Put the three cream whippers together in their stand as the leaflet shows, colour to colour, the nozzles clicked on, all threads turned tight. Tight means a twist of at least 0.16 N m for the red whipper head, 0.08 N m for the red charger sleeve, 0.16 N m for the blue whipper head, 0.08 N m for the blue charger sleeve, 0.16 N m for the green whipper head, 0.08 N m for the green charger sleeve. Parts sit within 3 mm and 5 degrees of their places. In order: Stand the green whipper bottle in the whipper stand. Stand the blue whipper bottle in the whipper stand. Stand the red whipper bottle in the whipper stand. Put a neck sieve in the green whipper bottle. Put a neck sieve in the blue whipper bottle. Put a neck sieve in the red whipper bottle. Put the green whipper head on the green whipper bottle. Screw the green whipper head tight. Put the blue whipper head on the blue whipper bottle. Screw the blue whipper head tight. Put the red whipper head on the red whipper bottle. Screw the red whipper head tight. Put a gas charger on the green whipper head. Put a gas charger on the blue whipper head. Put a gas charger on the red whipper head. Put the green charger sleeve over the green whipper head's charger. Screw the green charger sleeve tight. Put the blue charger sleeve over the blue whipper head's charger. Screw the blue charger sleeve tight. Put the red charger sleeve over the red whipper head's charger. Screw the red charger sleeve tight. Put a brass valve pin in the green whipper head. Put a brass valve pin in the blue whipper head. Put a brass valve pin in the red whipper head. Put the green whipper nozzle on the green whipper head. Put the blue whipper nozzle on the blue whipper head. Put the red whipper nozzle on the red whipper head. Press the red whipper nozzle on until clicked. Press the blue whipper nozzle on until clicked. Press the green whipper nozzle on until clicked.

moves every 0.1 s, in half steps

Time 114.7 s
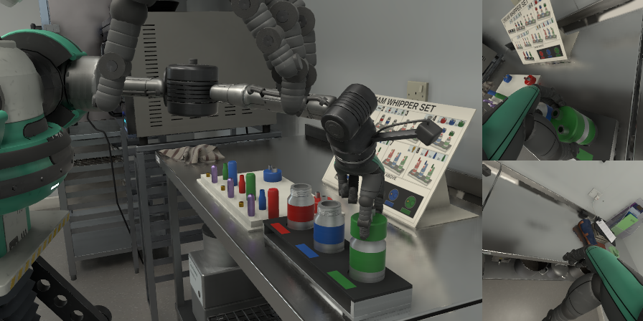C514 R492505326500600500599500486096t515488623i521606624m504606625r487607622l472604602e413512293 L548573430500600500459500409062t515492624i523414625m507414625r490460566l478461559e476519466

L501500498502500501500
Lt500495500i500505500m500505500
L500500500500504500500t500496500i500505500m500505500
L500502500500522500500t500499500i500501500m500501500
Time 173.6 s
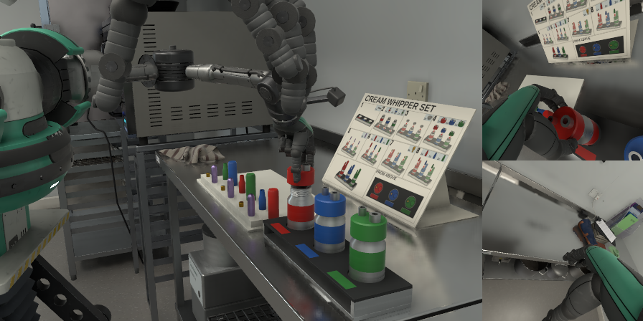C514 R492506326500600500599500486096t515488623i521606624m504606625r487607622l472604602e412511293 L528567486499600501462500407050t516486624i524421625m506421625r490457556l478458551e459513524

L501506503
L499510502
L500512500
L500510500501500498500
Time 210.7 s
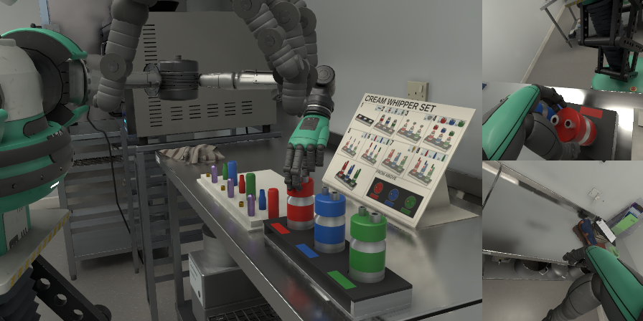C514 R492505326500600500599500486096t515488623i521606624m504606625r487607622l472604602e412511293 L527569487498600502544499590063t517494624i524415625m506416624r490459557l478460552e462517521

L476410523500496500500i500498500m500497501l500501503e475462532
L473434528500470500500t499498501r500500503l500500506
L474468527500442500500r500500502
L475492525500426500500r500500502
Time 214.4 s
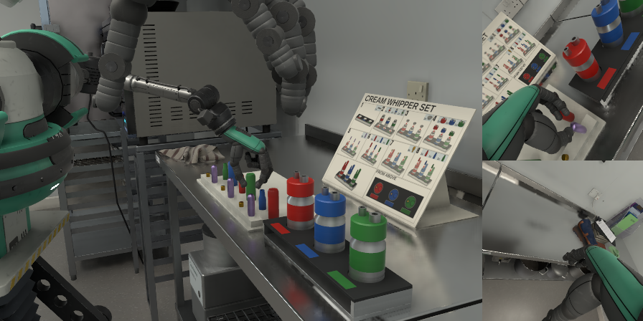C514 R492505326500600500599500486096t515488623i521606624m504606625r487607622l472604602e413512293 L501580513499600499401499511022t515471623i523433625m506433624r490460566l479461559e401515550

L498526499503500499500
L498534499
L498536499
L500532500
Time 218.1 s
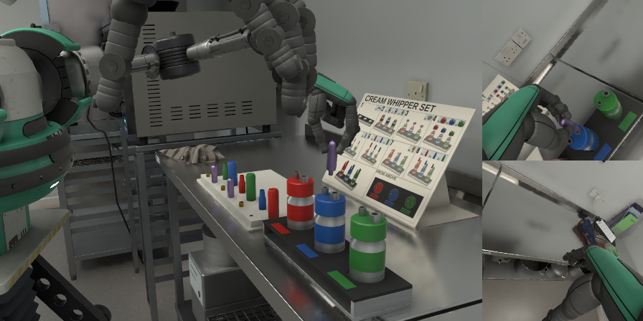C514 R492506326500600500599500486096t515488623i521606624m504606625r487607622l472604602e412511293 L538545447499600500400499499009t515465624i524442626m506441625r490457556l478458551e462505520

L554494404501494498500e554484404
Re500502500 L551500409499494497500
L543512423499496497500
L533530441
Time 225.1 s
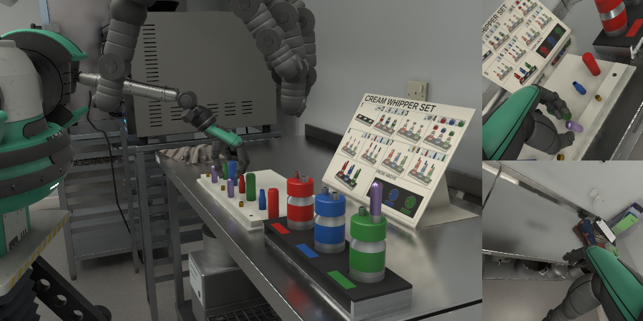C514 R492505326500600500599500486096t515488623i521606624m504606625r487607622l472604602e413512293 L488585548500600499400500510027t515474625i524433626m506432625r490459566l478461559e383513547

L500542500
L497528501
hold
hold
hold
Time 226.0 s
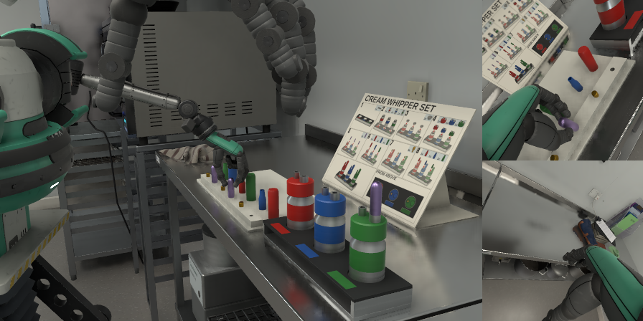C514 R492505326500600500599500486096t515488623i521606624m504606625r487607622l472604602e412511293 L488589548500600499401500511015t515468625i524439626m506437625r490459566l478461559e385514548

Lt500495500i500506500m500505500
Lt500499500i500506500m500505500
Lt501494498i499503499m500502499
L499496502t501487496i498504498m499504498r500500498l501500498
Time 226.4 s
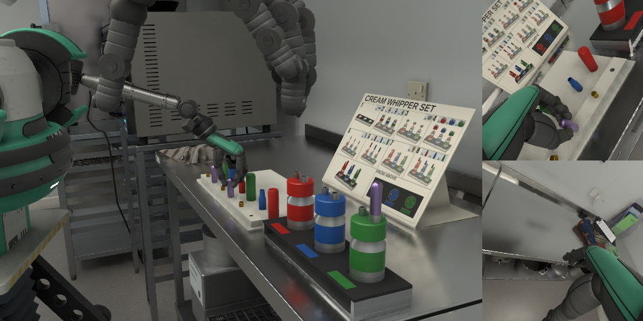C514 R492505326500600500599500486096t515488623i521606624m504606625r487607622l472604602e412511293 L488589548500600499401500510011t515467625i524442626m507440626r490459566l478461559e385514548

L500474500t502480493i498506497m499506497r500500497
L501444498t502481493i498508496m499507496l501500497
L506416490t502481493i498510496m500509496r500500497
L512398479t502483494r500500497l501500498
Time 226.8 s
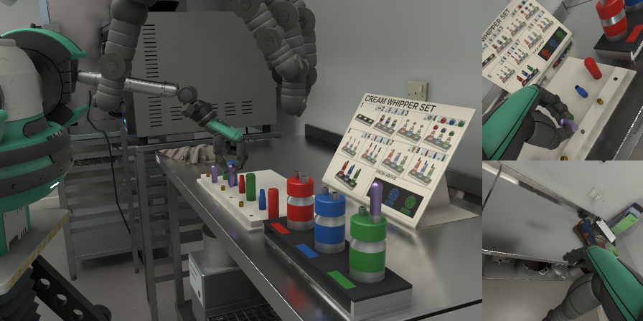C514 R492505326500600500599500486096t515488623i521606624m504606625r487607622l472604602e412511293 L489577547500600499401500510009t515464624i524441625m506440625r490460562l479461556e383513547

L521398462500498500500l500500498
L530408446500496500500r500500497l500500498e524506506
L540426428500492500500
L547440416500490500500r500499497l500499498
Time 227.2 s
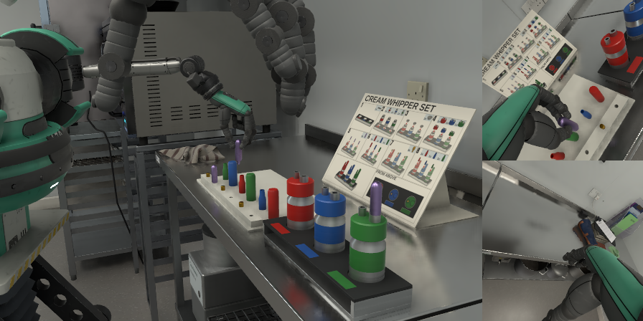C514 R492505326500600500599500486096t515488623i521606624m504606625r487607622l472604602e412511293 L495560535500600500400500506009t515464624i524441625m506440625r490460559l479461554e386514548

L552460407499490502500
L555470402499492502500
L555478400500492500500t501483494r499499498l500499498
L554478399501492498500
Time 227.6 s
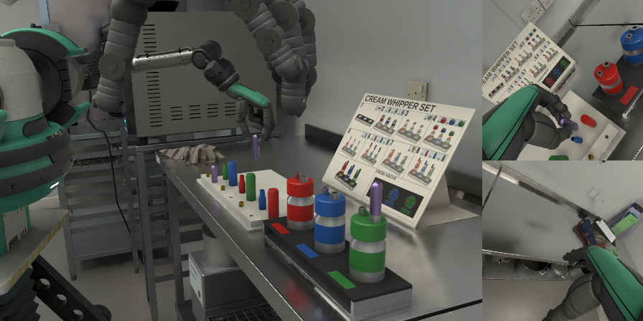C514 R492505326500600500599500486096t515488623i521606624m504606625r487607622l472604602e412511293 L506554516499600500400499501009t515464624i524441625m506440625r490458557l478459552e402513550

L553480401500490500500
L555478402500490500500
L555480402500490500500
L555480400498492499500e607488468
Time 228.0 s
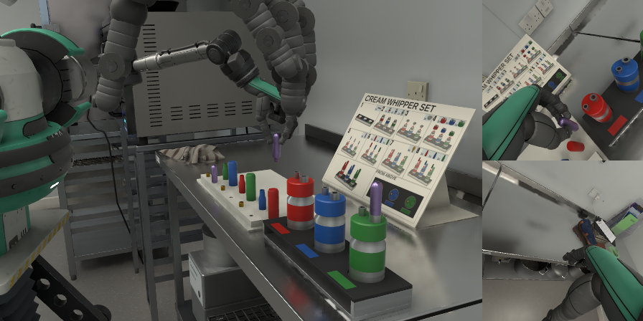C514 R492505326500600500599500486096t515488623i521606624m504606625r487607622l472604602e412511293 L517550496499600500400499494009t515464624i524441625m506440625r490458556l478459551e423512548

L554480399498492499500e605486460
L553478401501490498500e603482450
L553480401501490498500
L555478402501490498500
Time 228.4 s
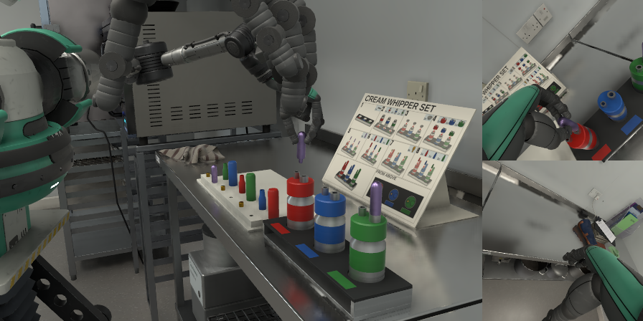C514 R492505326500600500599500486096t515488623i521606624m504606625r487607622l472604602e413511293 L528546476500600500401500487009t515464624i524441625m506440625r490458556l478459551e444509538

L553486401500490500500
L551492405500490500500
L543506419500492500500e565494429
L535522437e544500446
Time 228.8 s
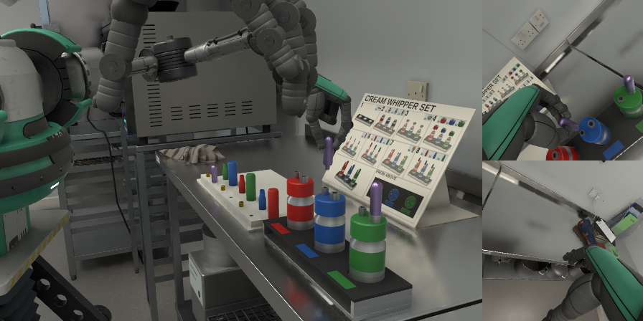C514 R492506326500600500599500486096t515488623i521606624m504606625r487607622l472604602e413511293 L538546458499600501402499481009t515464624i524441625m506440625r490458556l478459551e460507523

L519536465e524508470
L508538486e508512490
L500528500
L497510501
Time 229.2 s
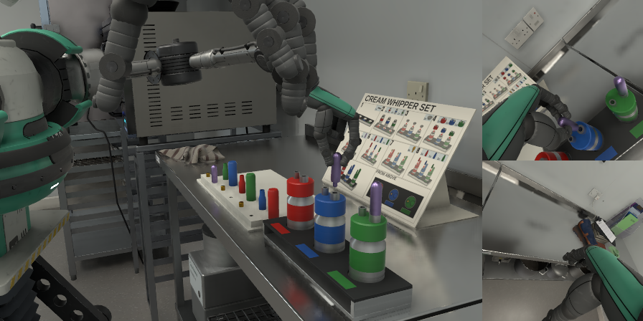C514 R492505326500600500599500486096t515488623i521606624m504606625r487607622l472604602e413512293 L539552455499600500402499481009t515464624i524441625m506440625r490458556l478459551e463509519

hold
hold
hold
L500502500
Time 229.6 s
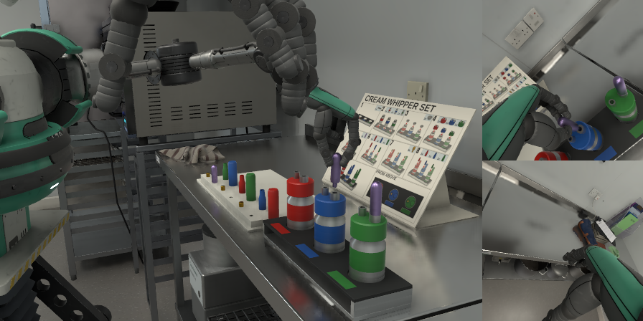C514 R492506326500600500599500486096t515488623i521606624m504606625r487607622l472604602e413512293 L539552455499600500402499481009t515464624i524441625m506440625r490458556l478459551e463509519

L500506500498498499500
L500510500
L498512499
L499512497
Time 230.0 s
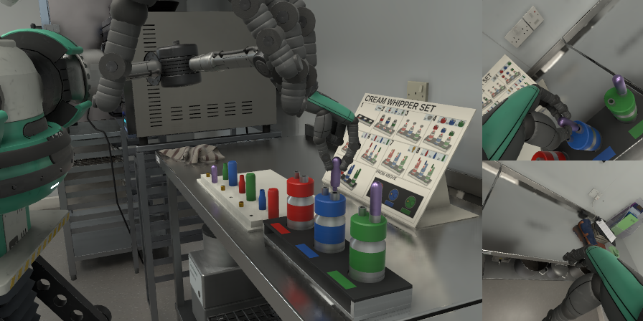C514 R492505326500600500599500486096t515488623i521606624m504606625r487607622l472604602e413512293 L539555455500600500402500480009t515464624i524441625m506440625r490458556l478459551e463510519

L501512498
L500510500
L499512502
L499512502
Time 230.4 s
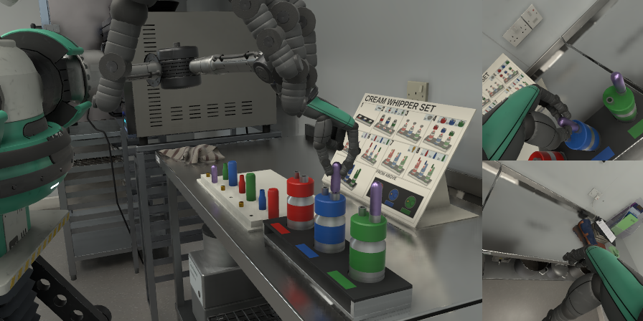C514 R492505326500600500599500486096t515488623i521606624m504606625r487607622l472604602e413512293 L539557455500600500402500480009t515464624i524441625m506440625r490458556l478459551e463511519

L500512500t500484494m500510495r500499499l500499500
hold
L500500500
hold
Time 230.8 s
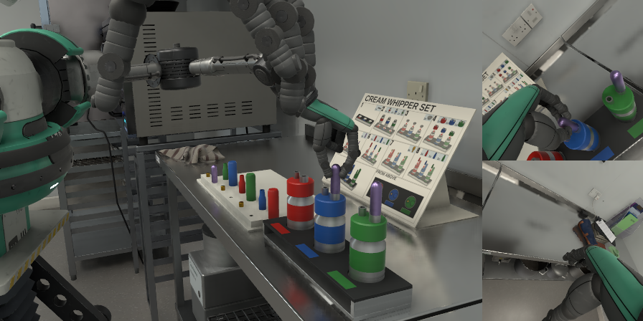C514 R492505326500600500599500486096t515488623i521606624m504606625r487607622l472604602e413512293 L539558455500600500402500480009t514465624i524442625m507440625r490457556l478458551e463512519

hold
hold
hold
hold
Lt501485495i499507498m499508497
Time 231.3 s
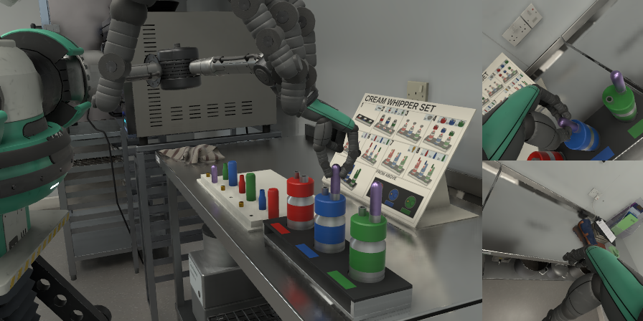C514 R492505326500600500599500486096t515488623i521606624m504606625r487607622l472604602e413512293 L539558455500600500402500480009t514465624i523442625m507440625r490457556l478458551e463512519

Lt501494498i500503499m500503499
Lt500501500i500499500m500499500
Lt500501500
Lt500501500i499498500m500498500
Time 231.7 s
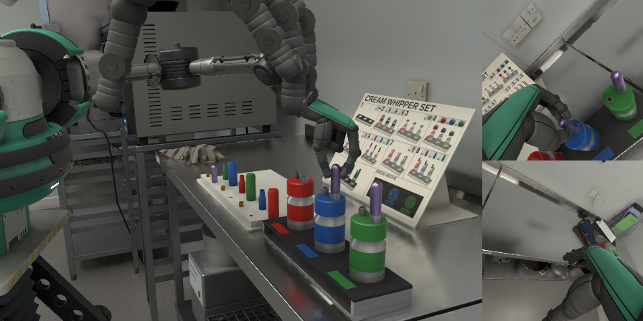C514 R492505326500600500599500486096t515488623i521606624m504606625r487607622l472604602e413512293 L539558455500600500402500480013t514467625i524441625m506439625r490457556l478458551e463512519

L500494500t500502500i500498500m500498500
L500470500t500505500i500495500m500495500r500500501
L498444503t501507500i500492500m500493500r500501502l500500503
L486428524500502500500t501505500m500495500r500502506l500501504
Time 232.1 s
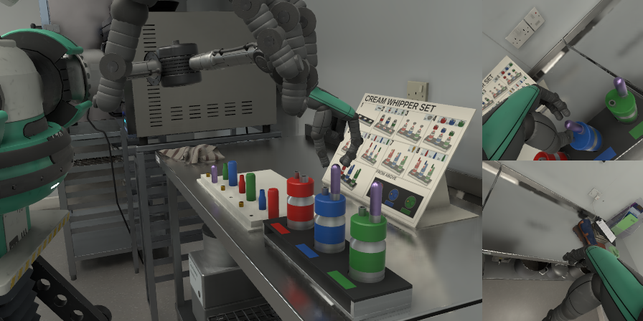C514 R492506326500600500599500486096t515488623i521606624m504606625r487607622l472604602e413512293 L539551455500600500402500481024t514473625i524434625m506433625r490458557l478458552e463510519

L473430553i500496500m500498500r500501504l501503506
L459460582500504500500r500501507l501502503
L452494599500506500500e424504579
L448518606500508500500r500501504l500500502e412512579
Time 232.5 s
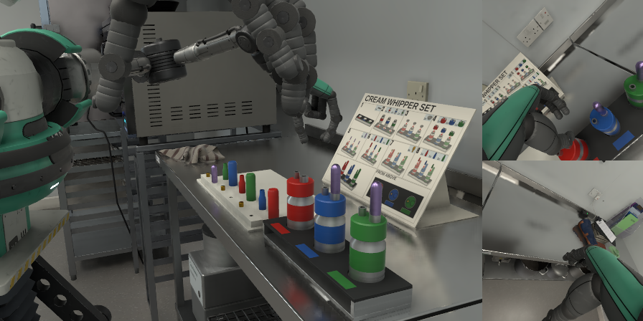C514 R492505326500600500599500486096t515488623i521606624m504606625r487607622l472604602e413512293 L531544471500600500401500484027t515474624i524432625m506432625r490460564l478460556e453508530

L448520606500508500500r500500502e405512573
L446522605502508501500e400514564
L447518603502508501500l501500501e396510554
L446522605499508502500
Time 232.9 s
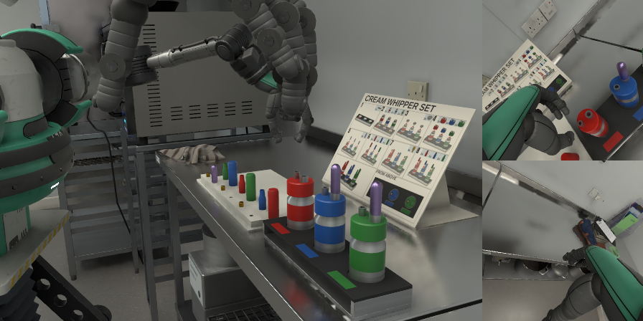C514 R492505326500600500599500486096t515488623i521606624m504606625r487607622l472604602e413511293 L520549492500600500401500489027t515474625i524432625m506432625r490460566l478460558e433511544

L448520606499506502500l501500501
L448520606500506500500
L449520604502506501500l500501501
L448520606500508500500
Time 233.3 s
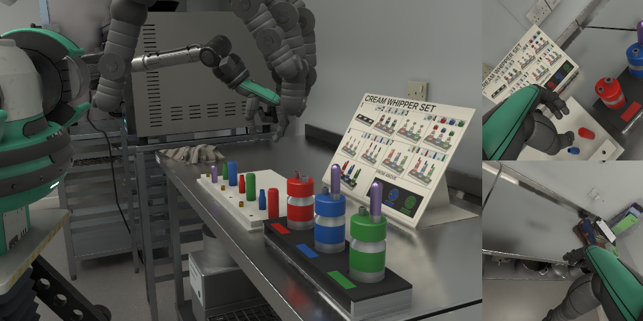C514 R492505326500600500599500486096t515488623i521606624m504606625r487607622l472604602e412511293 L510553514500600500400500494027t515474625i524432625m506432625r490460566l479461559e411512550

L448520606500508500500
L448520606500506500500
L446520605501506503500e425506495
L446520605500508500500
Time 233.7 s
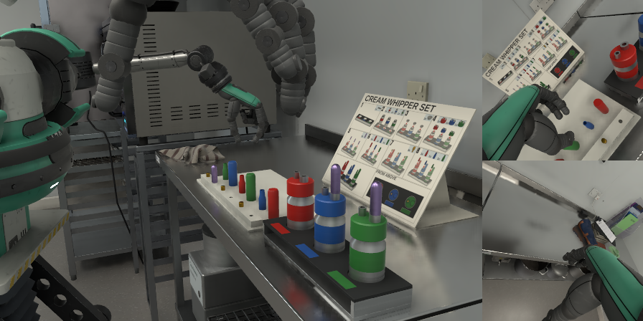C514 R492506326500600500599500486096t515488623i521606624m504606625r487607622l472604602e412511293 L499557535500600500400500499027t515474625i524432625m506432625r490460566l478461560e393512549

L449520604500508500500
L448520606500506500500
L449520604502506501500
L448520606502508501500
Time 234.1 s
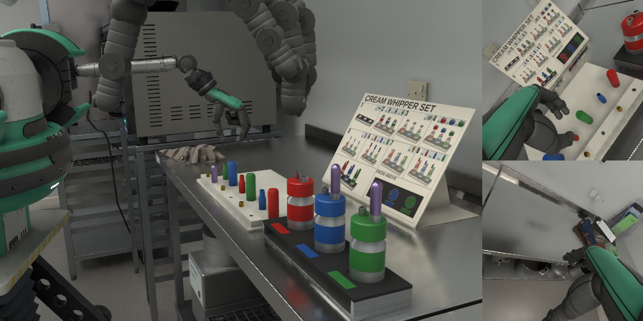C514 R492505326500600500599500486096t515488623i521606624m504606625r487607622l472604602e413512293 L489561556500600500400500503027t515474625i524432625m506432625r490460566l478461560e382513547

L449520604502508501500e481508494
L448524606500508500500e489512496
L450528603500506500500e492516498
L458550584500506500500e502510501
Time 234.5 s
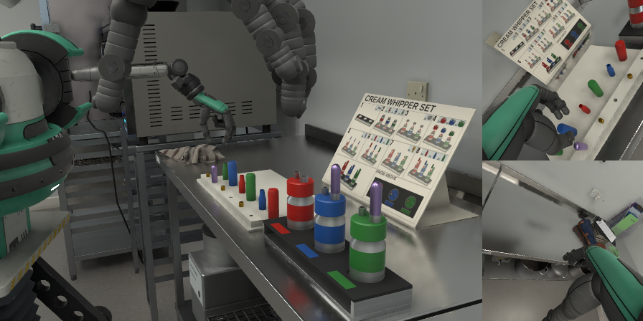C514 R492505326500600500599500486096t515488623i521606624m504606625r487607622l472604602e413512293 L479566577500600499400500508027t515474625i524432625m506432625r490460566l478461560e379515546

L471566560e507508504
L482574531502502501500e510504503
L493556512
L499532502
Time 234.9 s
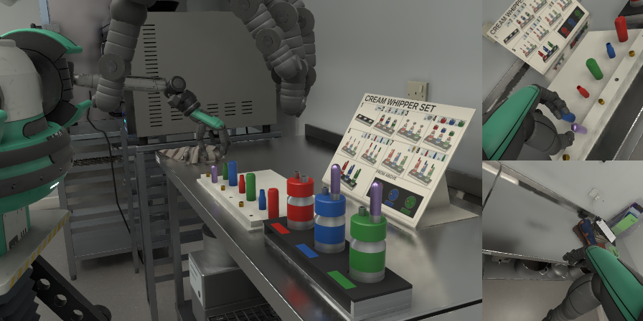C514 R492506326500600500599500486096t515488623i521606624m504606625r487607622l472604602e412511293 L475579583500600500400500509027t515474625i524432625m506432625r490460566l478461560e381516546

hold
hold
hold
L500512500
L500526500499502502500
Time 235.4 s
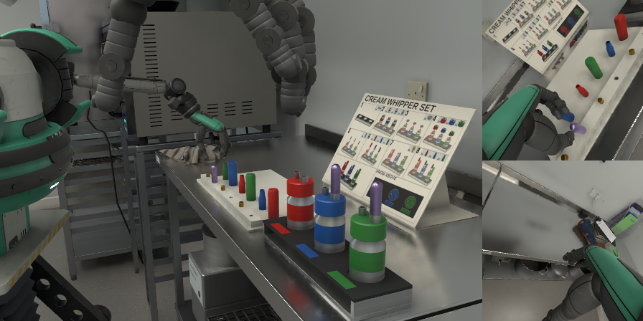C514 R492505326500600500599500486096t515488623i521606624m504606625r487607622l472604602e413511293 L475580583500600500400500509027t515474625i524432625m506432625r490460566l478461560e381516547

L500536500
L500536500
L500532500
L500526500
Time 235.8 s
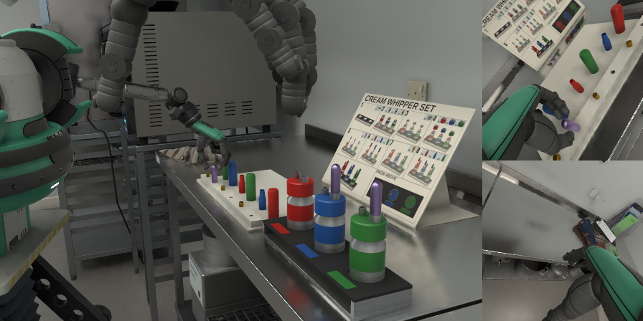C514 R492505326500600500599500486096t515488623i521606624m504606625r487607622l472604602e413511293 L475588583499600500401499510027t515474625i524432625m506432625r490460566l478461560e383517547

L500514500
hold
hold
Lt500497500i500503500m500502500
L500500500t500494500i500505500m500504500
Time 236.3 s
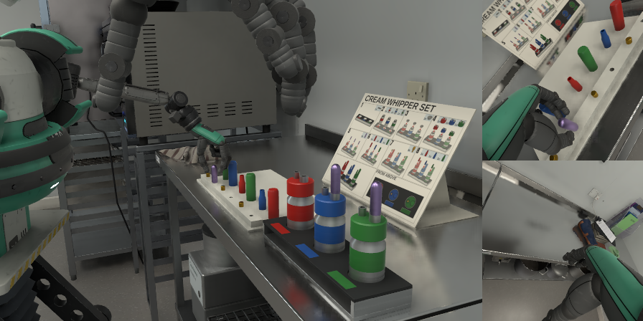C514 R492505326500600500599500486096t515488623i521606624m504606625r487607622l472604602e413511293 L475589583499600500401499510025t515473625i524433625m506433625r490460566l478461560e383517547

Li500505500m500504500
Lt500495500i500505500m500504500
Lt500495500i500505500m500504500
Lt500495500i500505500m500504500
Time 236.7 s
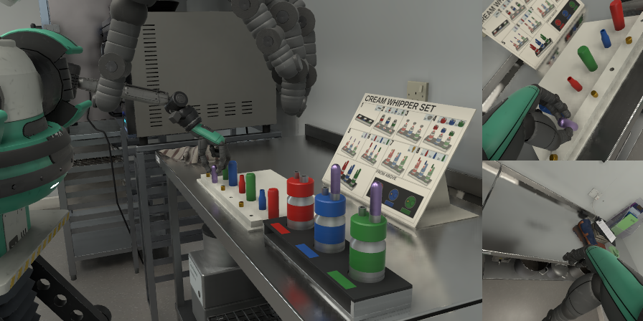C514 R492505326500600500599500486096t515488623i521606624m504606625r487607622l472604602e413511293 L475590583499600500401499510013t515467625i524440626m506438625r490460566l478461560e383517547

Lt500495500i500505500m500505500
L500494500t500498500i500501500m500501500
L503472495t501492497i499503498m500503498r500500499l500500499
L508446486t502485495i499506498m499505497r500500497l501500497
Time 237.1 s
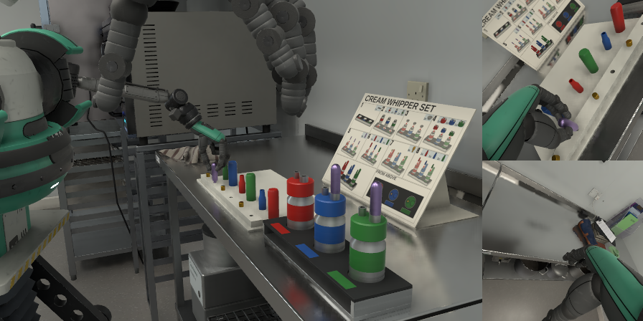C514 R492505326500600500599500486096t515488623i521606624m504606625r487607622l472604602e413511293 L476586583499600500401499510011t515466625i524441625m506439625r490460565l478461559e383517547

L522432457500496500500t502481493i498508497m499508496
L536432431502492501500t502483494r500500497l501499497
L549440408500488500500t501484494i498509497m500509496r500500497l501499497e492492498
L555448402500486500500
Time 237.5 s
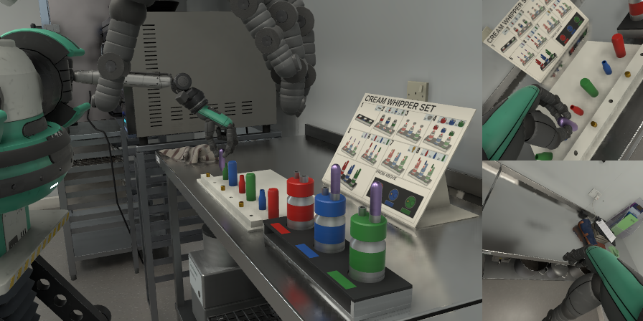C514 R492505326500600500599500486096t515488623i521606624m504606625r487607622l472604602e413511293 L483573568500600500400500504009t515464624i524442625m506439625r490460561l479460555e380514546

L556456399500484500500r500500497l500500498
L556462399500486500500r500499497l500500498
L555462398498486499500
L555462398498486499500r500499497l500499498
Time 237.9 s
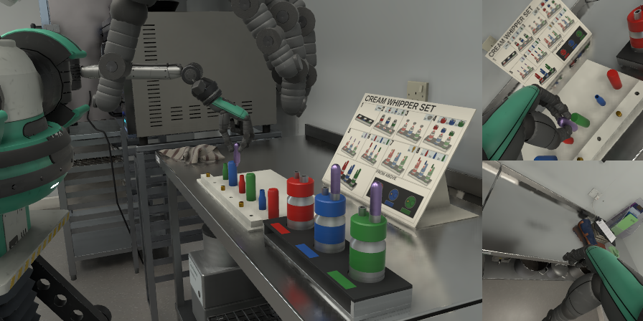C514 R492505326500600500599500486096t515488623i521606624m504606625r487607622l472604602e413511293 L494565548500600500400500495009t515464624i524442625m506439625r490459558l479460553e385513548

L555462398498486499500
L555462398500486500500
L555462398500486500500r500499499l500499499
L555462398500488500500
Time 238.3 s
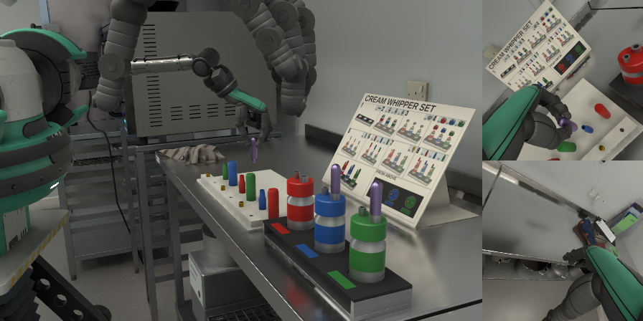C514 R492505326500600500599500486096t515488623i521606624m504606625r487607622l472604602e413511293 L505558527500600501401500485009t515464624i524442625m506439625r490458557l478459551e398512550

L556462399498488499500
L556462399498486499500r499499499
L555462398500486500500e612494484
L555464398500486500500e613488474
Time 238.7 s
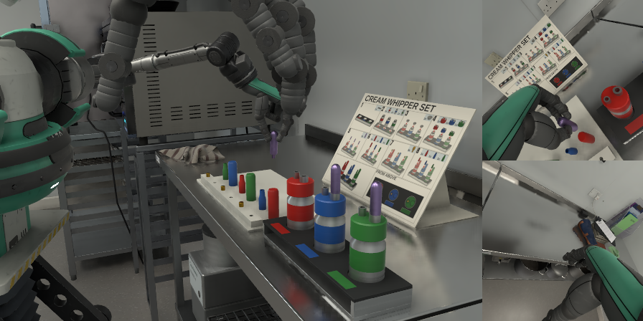C514 R492505326500600500599500486096t515488623i521606624m504606625r487607622l472604602e413511293 L516551507499600500403500476009t515464624i524442625m506439625r490457556l478458551e418513549

L555466398500486500500e614484463
L554474399500484500500e614486451
L548488410500486500500e595488452
L539504426
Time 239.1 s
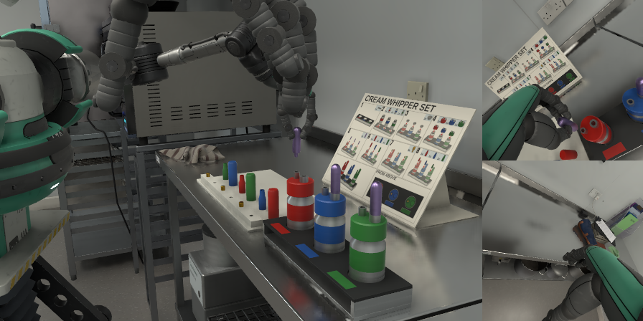C514 R492505326500600500599500486096t515488623i521606624m504606625r487607622l472604602e413512293 L527547488499600500406499467009t515464624i524442625m506439625r490457556l478458551e440510540

L523528455500496500500
L509538480
L502530497
L500512500
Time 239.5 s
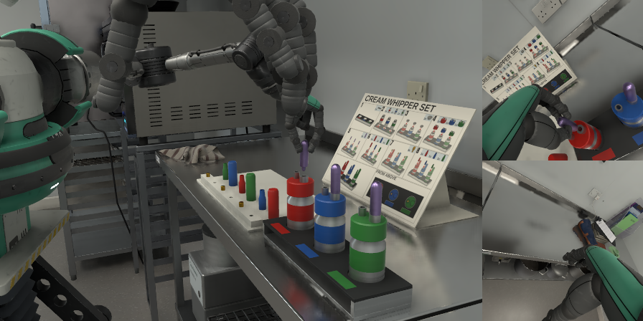C514 R492505326500600500599500486096t515488623i521606624m504606625r487607622l472604602e413512293 L529552484499600500406499466009t515464624i524442625m506439625r490457556l478458551e446511536

hold
hold
hold
L498504499
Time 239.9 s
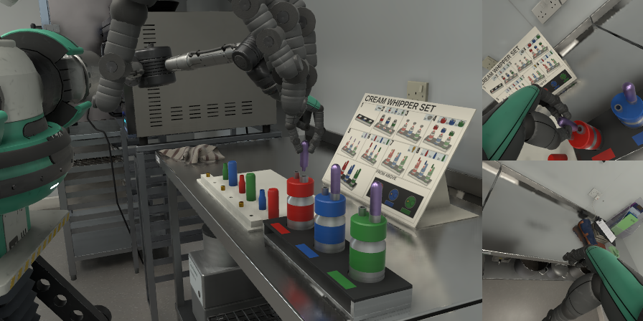C514 R492506326500600500599500486096t515488623i521606624m504606625r487607622l472604602e413512293 L529552483499600500406499466009t515464624i524442625m506439625r490457556l478458551e446511536

L497508498
L497512498t500484495
L498512499
L500512500
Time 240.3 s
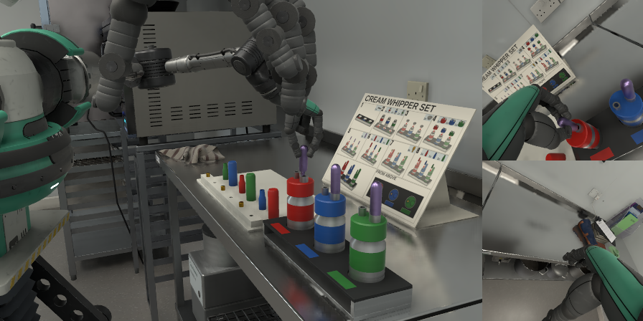C514 R492505326500600500599500486096t515488623i521606624m504606625r487607622l472604602e413512293 L528555483499600500406499466009t514464624i524442625m506439625r490457556l478458551e446512537

L500510500
L500500500
hold
hold
